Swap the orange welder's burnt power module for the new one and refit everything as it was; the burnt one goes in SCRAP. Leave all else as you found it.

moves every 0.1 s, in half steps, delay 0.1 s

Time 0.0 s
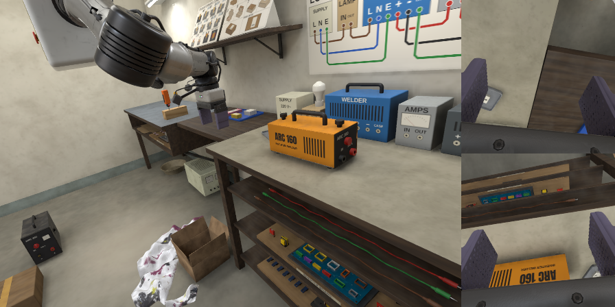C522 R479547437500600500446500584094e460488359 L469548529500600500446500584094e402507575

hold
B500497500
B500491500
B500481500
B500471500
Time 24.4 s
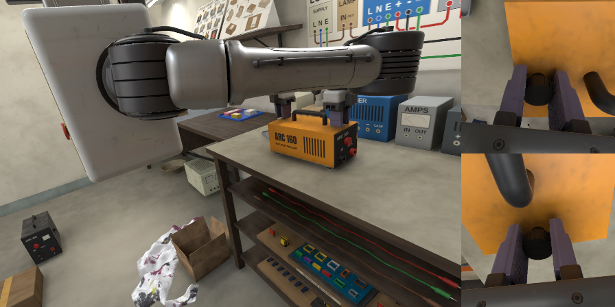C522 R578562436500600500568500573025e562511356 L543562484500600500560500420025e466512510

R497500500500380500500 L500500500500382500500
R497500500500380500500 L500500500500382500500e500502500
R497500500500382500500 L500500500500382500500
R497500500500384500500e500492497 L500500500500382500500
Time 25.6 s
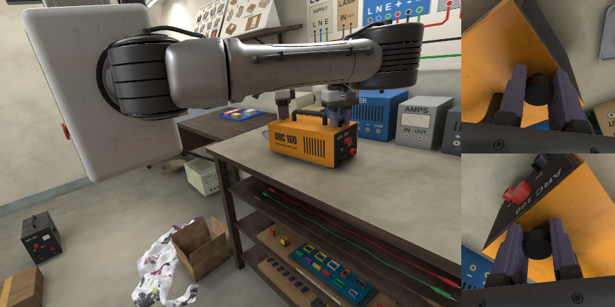C522 R578562436500600500403500474025e562508356 L543562484500600500491500600025e465517509

R499500498500382500500e500494500 L500500500500382500500e497506500
R499500498500382500500 L500500500500382500500
R500500500500382500500 L500500500500384500500
R500500500500382500500 L500500500500382500500
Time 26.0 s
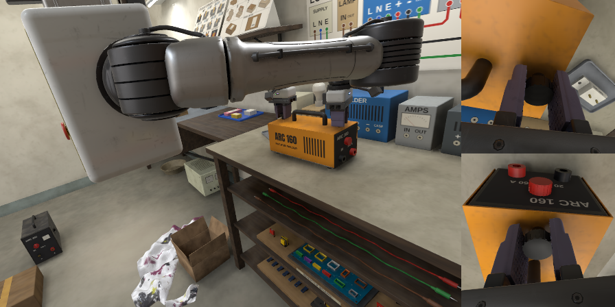C522 R578562436500600500456500410025e562508356 L543562484500600500419500559025e465520509

R500500500500382500500e500494500 L500500500500382500500e499508498
R500500500500382500500 L500500500500382500500
R500500500500384500500 L500500500500382500500
R500500500500392500511e500496500 L500500500500390500511
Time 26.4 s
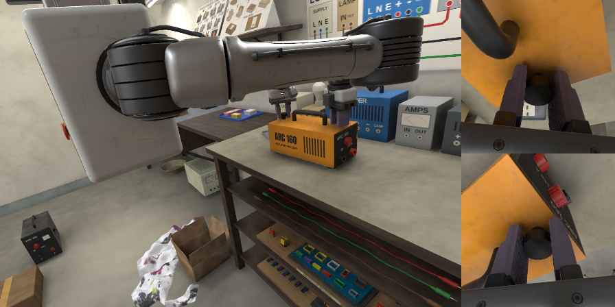C522 R578562436500600500540500408025e562507356 L543562484500600500403500477025e465522508

R500500500500430500500 L500500500500430500500
R500500500500472500500
hold
hold
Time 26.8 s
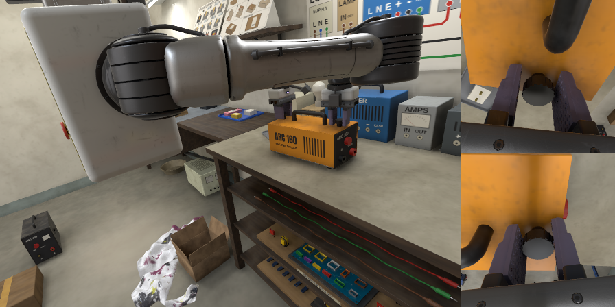C522 R578562436500600500574500433036e562507356 L543562484500600500421500439036e465523507

hold
R500500500500508500500 L500500500500508500500
R500500500500548500500 L500500500500548500500
R500500500500592500500 L500500500500590500500
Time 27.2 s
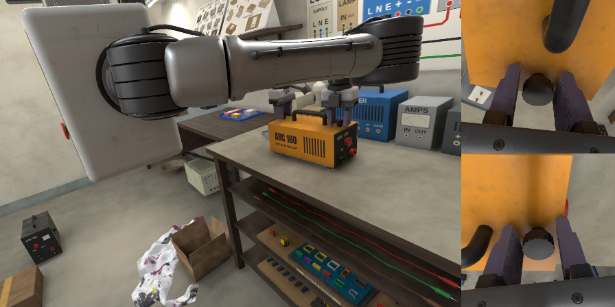C522 R578562436500600500570500428036e562507356 L543562484500600500417500444036e465523508

R500500500500614500500e500500500 L500500500500612500500e499484506
R500500500500616500500 L500500500500616500500
R500500500500618500500 L500498500500618500500
R500500500500618500500e500500500 L500500500500618500500e501484504
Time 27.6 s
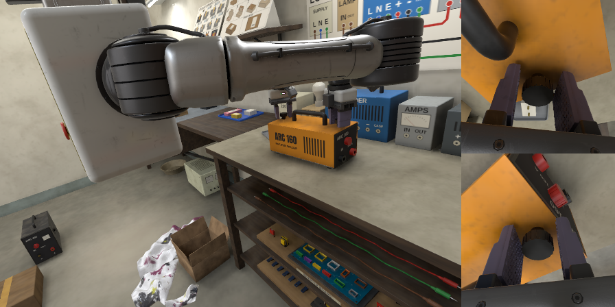C522 R578562436500600500507500400036e562507356 L543562484500600500401500510036e465521508

R500500500500618500500 L500500500500618500500
R500500500500618500500 L501500502500618500500
R500500500500616500500e500502500 L500500500500618500500
R500500500500618500500 L499500498500618500500
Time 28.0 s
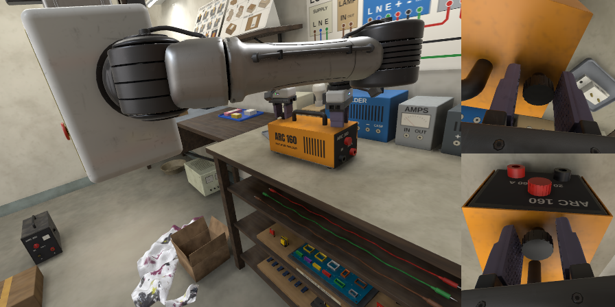C522 R578562436500600500422500438036e562508356 L543562484500600500452500588036e465518509

R500500500500618500500 L500500500500618500500
R500500500500618500500e500500500 L501500502500618500500e501486502
R500500500501618502500 L500500500500616500500
R500500500501618502500 L500498500500618500500
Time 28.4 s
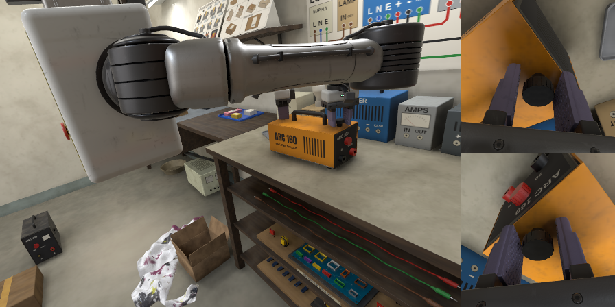C522 R578562436500600500400500508036e562509356 L543562484500600500525500597036e465516509

R500502500498616501500e499502498 L500500500500618500500
R500500500498616501500 L500500500500618500500
R500498503500618500500 L500500500502616499500e501490502
R500500500500618500500 L500500500502616499500
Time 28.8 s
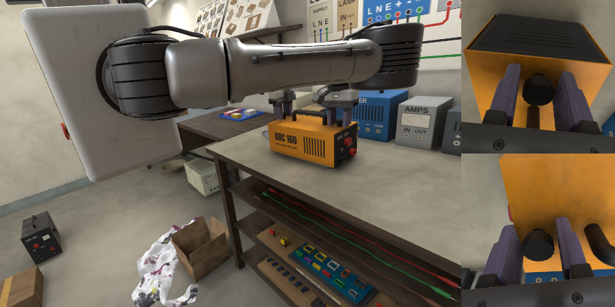C522 R578562436499600500450500586036e562509356 L543562484500600500594500534036e465514510

R499500498500618500500e500500497 L500500500500618500500
R499500498500618500500 L500500500500618500500
R500498500500618500500 L500500500500618500500e503488500
R501500502500616500500 L500500500500618500500
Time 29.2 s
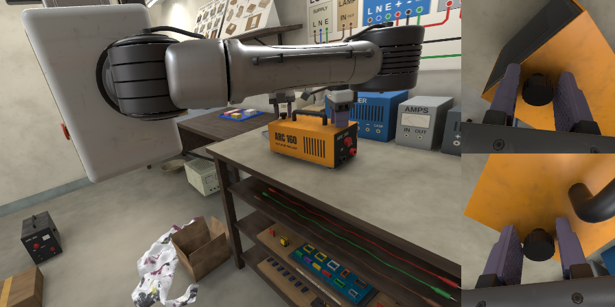C522 R578562436500600500533500594036e562510356 L543562484500600500587500451036e466512510

R501500502500616500500 L500500500500618500500
R500502500500610500464e500502500 L500500500500610500464
R499502498500570500500 L500500500500568500500
R500500500500526500500 L500500500500526500500
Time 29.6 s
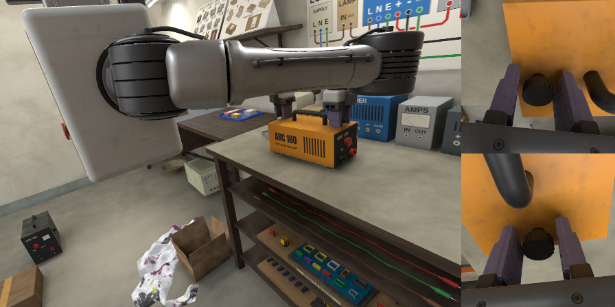C522 R578562436500600500587500549036e562511356 L543562484500600500532500405036e466512510

hold
R500500500
hold
hold
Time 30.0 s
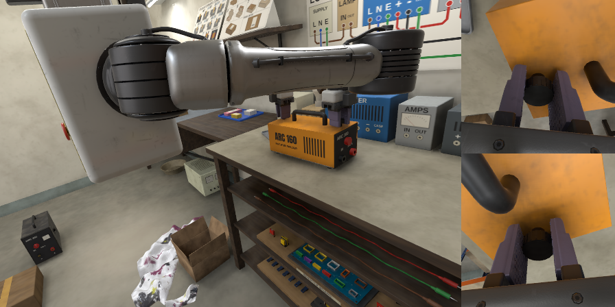C522 R578562436500600500592500538025e562511356 L543562484500600500521500402025e466512510

hold
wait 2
R499500498500454500500 L500500500500452500500
R499500498500406500500 L500500500500404500500e500500500
R499500498500384500500 L500500500500384500500
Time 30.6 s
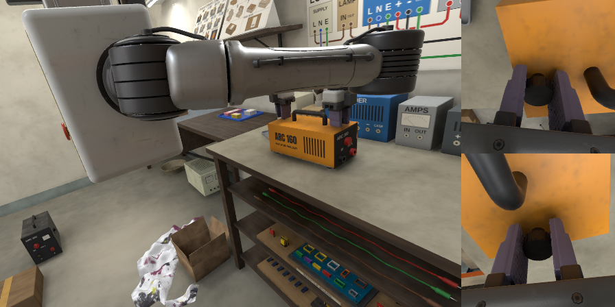C522 R578562436500600500575500566025e562511356 L543562484500600500552500415025e466512510

R499500498500382500500e501492502 L500500500500384500500
R500500500500380500500 L500500500500382500500
R500500500500380500500 L500500500500382500500
R500500500500382500500 L500500500500382500500e500502500
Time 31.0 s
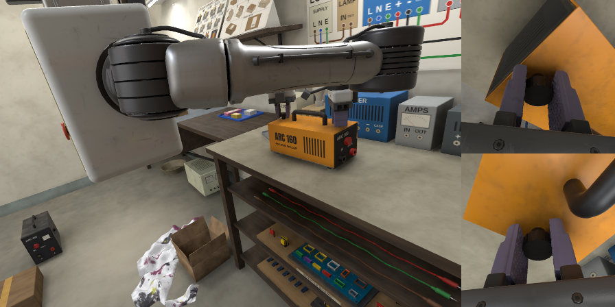C522 R578562436500600500499500600025e562510356 L543562484500600500599500483025e465514510

R500500500500384500500 L500500500500382500500
R500500500500382500500e500494500 L500500500500382500500
R500500500500382500500 L500500500500382500500
R500500500500382500500 L500500500500382500500
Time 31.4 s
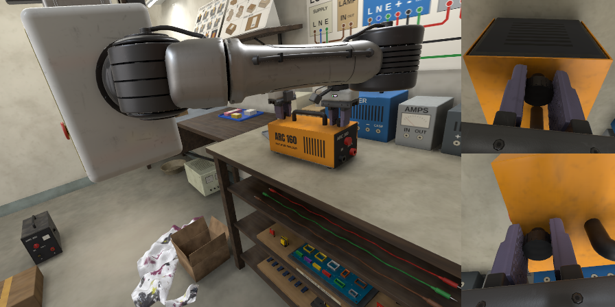C522 R578562436500600500424500565025e562509356 L543562484500600500577500564025e465514510

R500500500500382500500e500494497 L500500500500382500500
R500500500500382500500 L500500500500384500500e502506499
R498500501500384500500 L500500500500384500500
R498500501500382500500 L500500500500382500500
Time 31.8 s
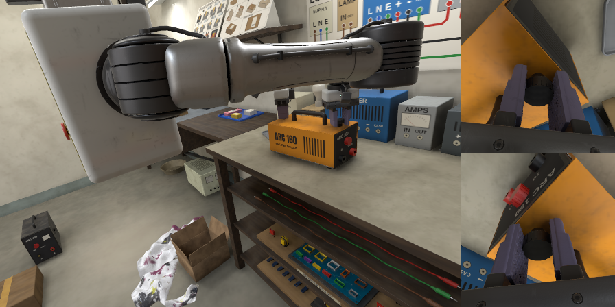C522 R578562436500600500401500485025e562508356 L543562484500600500503500600025e465516509

R498500501500382500500e500494500 L500500500500382500500e499508498
R498500501500382500500 L500500500499382498500
R498500501501382502500 L500500500499382498500
R498500501501382502500 L500500500500382500500
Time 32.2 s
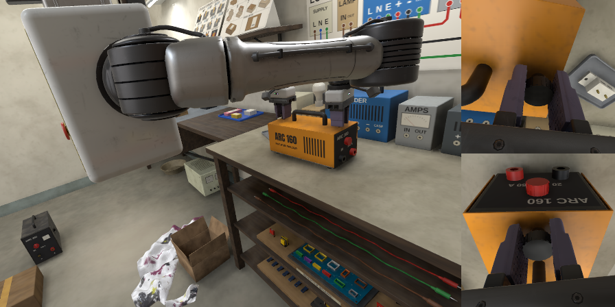C522 R578562436500600500447500415025e562508356 L543562484500600500425500567025e465519509

R498500501500384500500e502494499 L500500500500384500500e500508497
R497500500500382500500 L500500500499382498500
R497500500500382500500 L500500500499382498500
R497500500500382500500e502496499 L500500500500382500500e499512496
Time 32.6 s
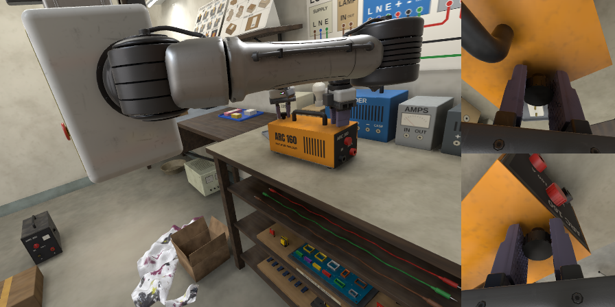C522 R578562436500600500530500404025e562508356 L543562484500600500401500488025e465521508

R497500500500390500511 L500500500500390500511
R497500500500430500500 L500500500500430500500
R497500500501472502500 L500500500500472500500
hold
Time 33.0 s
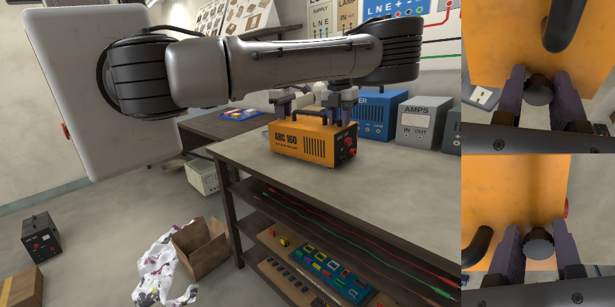C522 R577562436500600500574500433036e562507356 L543562484500600500421500439036e465523507

R502500499500508500500 L500500500500508500500
R503500500500548500500 L500500500499550498500
R500500500500592500500e500498500 L500500500499592498500e499486506
R500500500500614500500 L500500500500612500500
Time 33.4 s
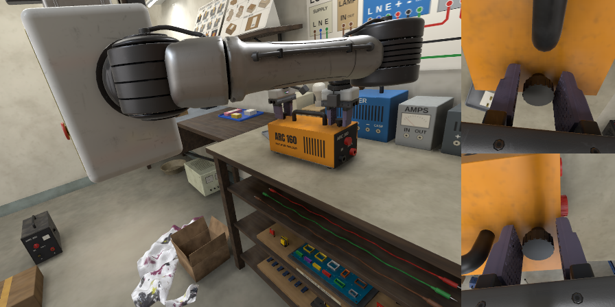C522 R578562436499600500548501412036e562507356 L543562484500600499405500469036e465522508

R500498500500618500500 L500500500502616499500
R502500499498618501500e500498500 L500500500500618500500
R500500500498616501500 L498500501500618500500e501484504
R501500502500616500500 L500500500500616500500
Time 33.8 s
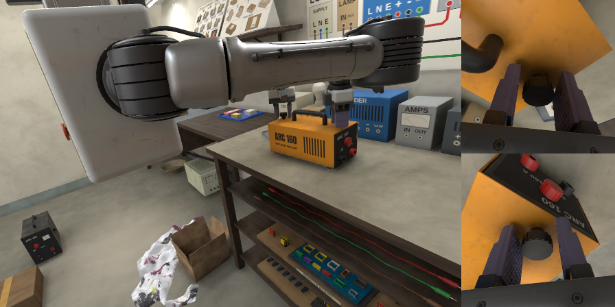C522 R578562436499600500464500407036e562507356 L543562484500600500414500551036e465519509

R498500501500618500500 L500498500500616500500
R499502498500618500500 L500502500500618500500
R500500500500618500500 L500500500500618500500e500486503
R500500500498616501500 L500500500502616499500
